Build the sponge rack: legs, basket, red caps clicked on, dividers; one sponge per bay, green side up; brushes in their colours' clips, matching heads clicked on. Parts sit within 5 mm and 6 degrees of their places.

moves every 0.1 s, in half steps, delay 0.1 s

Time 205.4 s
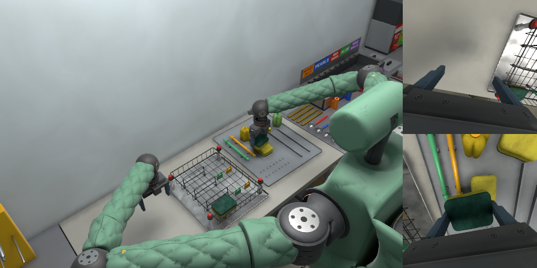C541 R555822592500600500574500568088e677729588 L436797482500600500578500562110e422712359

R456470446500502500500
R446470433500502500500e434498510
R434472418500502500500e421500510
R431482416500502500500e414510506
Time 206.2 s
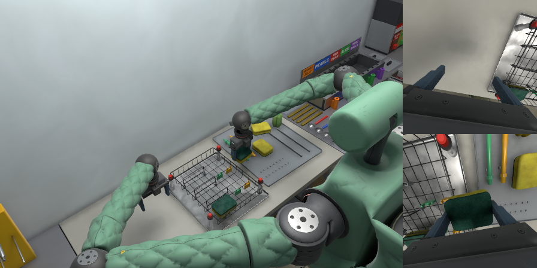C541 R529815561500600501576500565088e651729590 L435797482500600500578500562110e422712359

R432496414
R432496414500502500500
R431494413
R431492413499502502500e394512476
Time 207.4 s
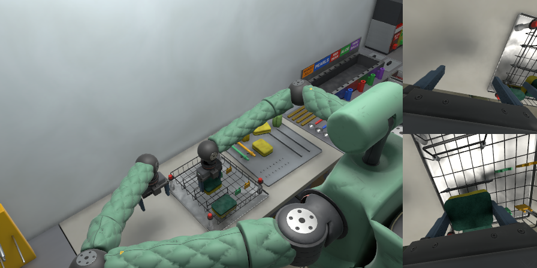C541 R492815517500600500578500563088e600737579 L435797482500600500578500562110e422712359

hold
hold
hold
hold
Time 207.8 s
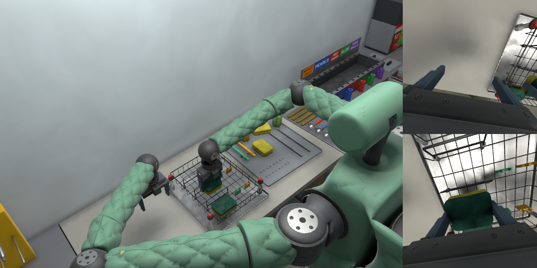C541 R492815517499600500578500563088e600737579 L435797482500600500578500562110e422712359

hold
hold
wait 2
R504496501
hold
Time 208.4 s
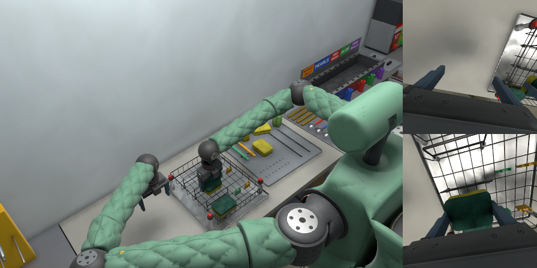C541 R492815517499600500578500563088e600737579 L435797482500600500578500562110e422712359

hold
hold
R502518497
R501542498500502500500
R501556498
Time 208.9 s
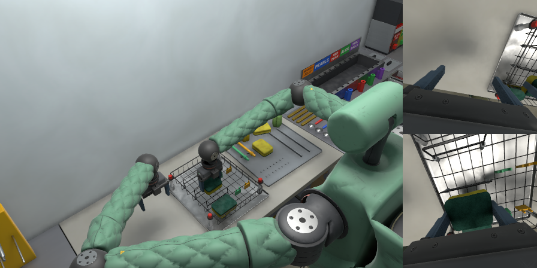C541 R492817517499600500578500563087e600738579 L435797482500600500578500562110e422712359

R503552500500502500500
R505538496500504500500e490524490
R506526495500506500500
R506518495500508500500
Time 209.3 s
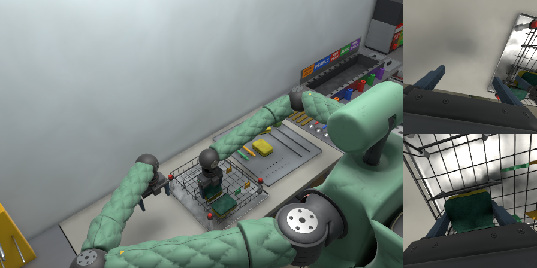C541 R492828517500600500579500561088e600744577 L435797482500600500578500562110e422712359

R506518495500508500500
hold
R504502498
hold
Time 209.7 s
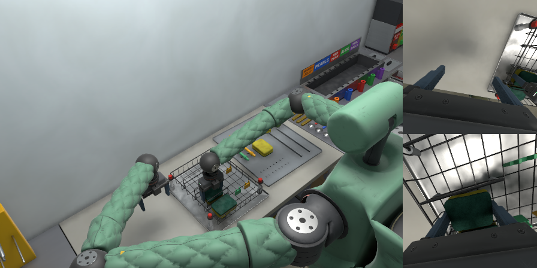C541 R493832516500600500582500557088e600747577 L435797482500600500578500562110e422712359

hold
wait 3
R503498500
R503500500500500500522
hold
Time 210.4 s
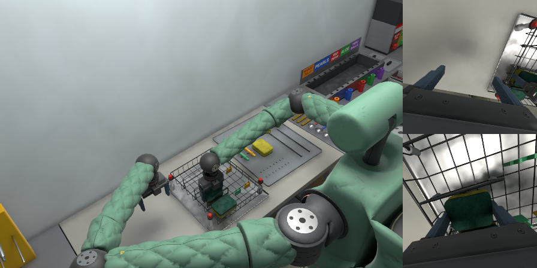C541 R493832516500600500582500557088e600747577 L435797482500600500578500562110e422712359

hold
hold
hold
hold
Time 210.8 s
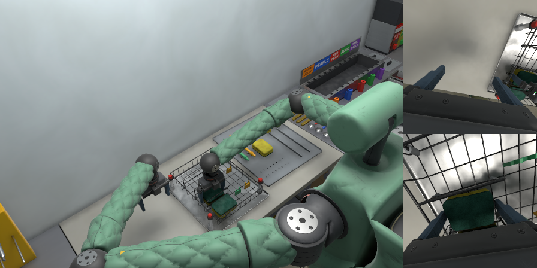C541 R493832516500600500582500557110e600747576 L435797482500600500578500562110e422712359

R503494500
R503470500
R503444500
R503428500502498501500e492462507
R505424504500496500486
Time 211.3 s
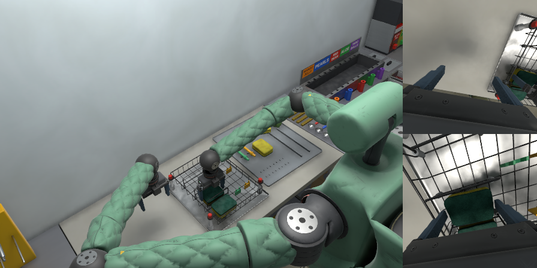C541 R493827516500600500582500557110e600744577 L435797482500600500578500562110e422712359

R519436530500488500500
R537456560500480500500
R550476582500476500500
R556490594500478500500e572484525
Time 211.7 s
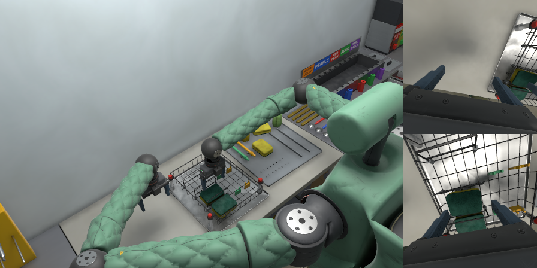C541 R497814522500600501577500564096e606736582 L435797482500600500578500562110e422712359

R557496595500478500500e571484523
R556496597500478500500e571484520
R556500594500478500500e569490516
R557498596500478500500e570488514
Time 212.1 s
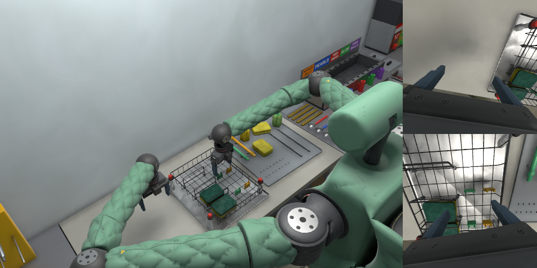C541 R508813543500600500565500576096e624731587 L436797482500600500578500562110e422712359

R557498596500478500500
R556496594500478500500
R557496596500478500500
R559498597501478498500e558490504
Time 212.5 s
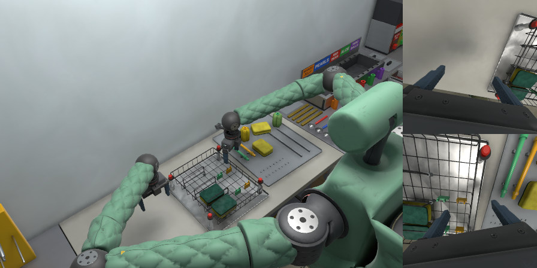C541 R520813563499600500551500586096e641728590 L435797482500600500578500562110e422712359

R559498597501478498500e549488503
R556496594500478500500e543494500
R557498596500478500500e544500499
R558498598500478500500e541496499
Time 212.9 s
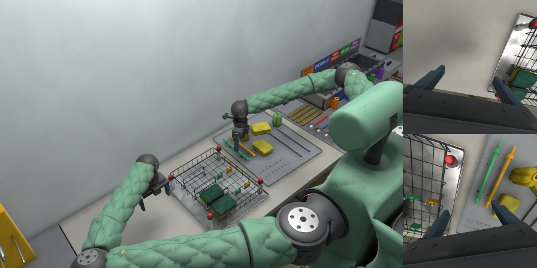C541 R532813584500600500536500593096e655726591 L435797482500600500578500562110e422712359

R557498596500478500500e534496499
R556496594502478501500e530500498
R558496598502478501500e528500497
R557498595501478498500e517502498
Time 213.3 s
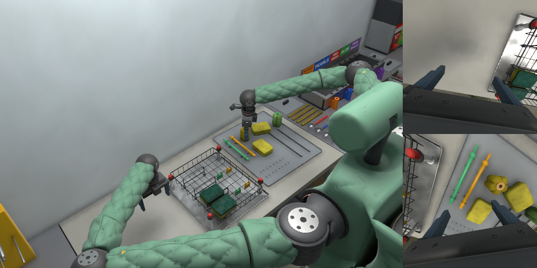C541 R543813605500600500520500598096e666724590 L435797482500600500578500562110e422712359

R556498594501478498500e511502499
R556498594500478500500e508504499
R557496596502478501500e506504499
R554504587502478501500
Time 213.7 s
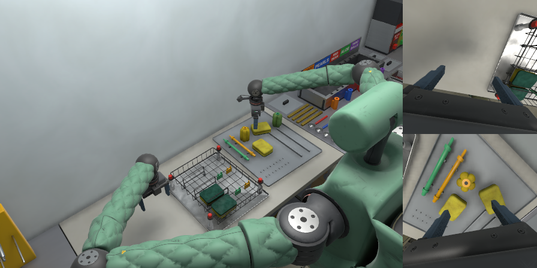C541 R555813626500600499504501600096e673723589 L435797482500600500578500562110e422712359

R544534570500476500500
R530566546500476500500
R514576521503484500500
R503562505503492500500e466530501
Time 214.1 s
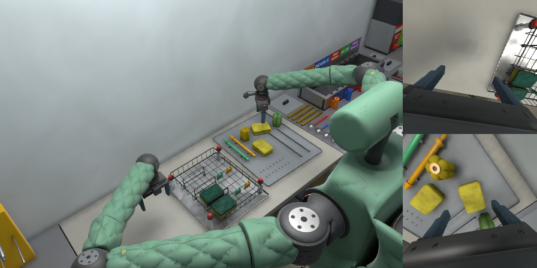C541 R564820641500600499486501599096e674727589 L436797482500600500578500562110e422712359

R500532497
hold
hold
hold
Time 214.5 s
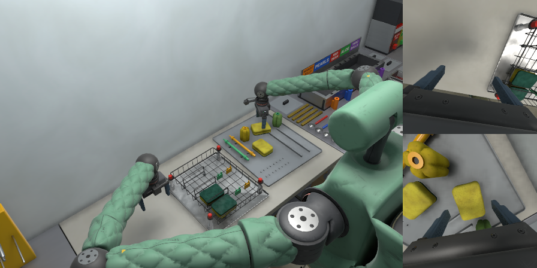C541 R565829642500600500483500599096e672730589 L436797482500600500578500562110e422712359

R501498498
hold
hold
hold
